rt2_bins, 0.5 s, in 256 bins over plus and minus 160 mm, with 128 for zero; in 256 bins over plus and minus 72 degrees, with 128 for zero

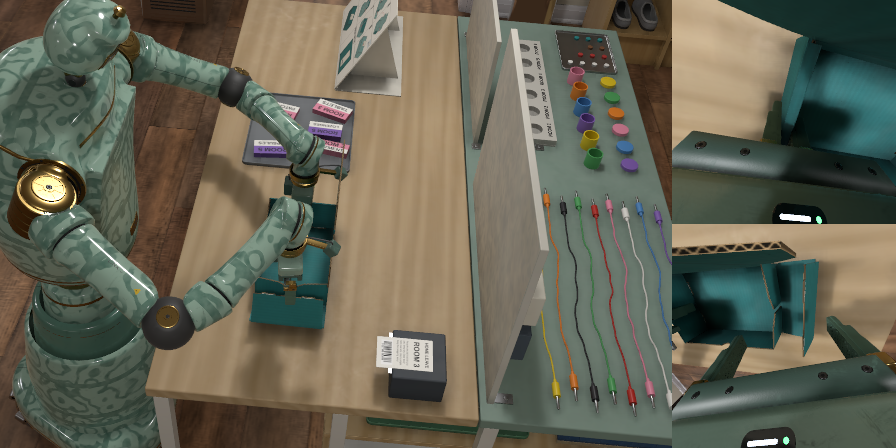R 516 -145 151, -1 21 -98, 15 -97 -21, 110. L 520 139 35, 0 0 -100, -1 -100 0, 8. Base. Camera 611 -1272 1476, 0 70 -72, 100 7 6

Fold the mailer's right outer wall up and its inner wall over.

0 128 132 55 140 131 116 1 128 128 128 128 128 128 245 128 128 128
